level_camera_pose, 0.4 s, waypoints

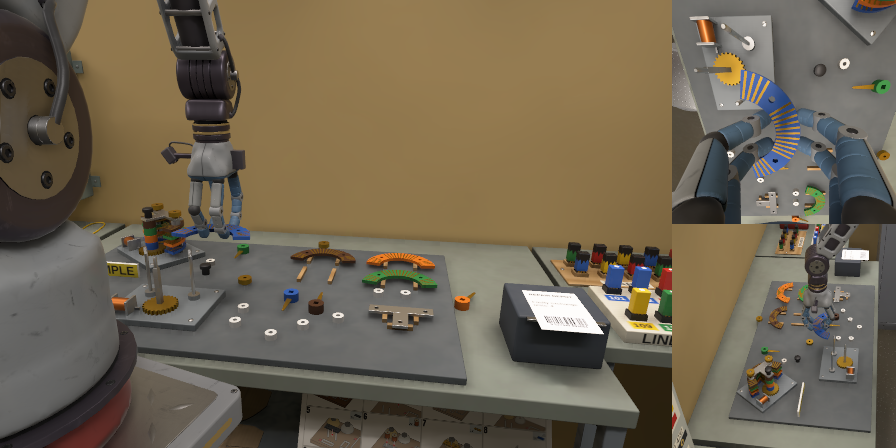R -203 252 762, 0 100 0, 15 0 99, 25, tips 18 -20 146, 18 21 146, -18 21 146, -18 -20 146. Base. Camera 388, 0 31 95, 100 -1 0
R449563441500600500515500599025t500500500i500500500m500500500r500500500 B500500500

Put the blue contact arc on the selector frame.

R432563433500600499515501599010t501510496i499486495m499486495r499513495
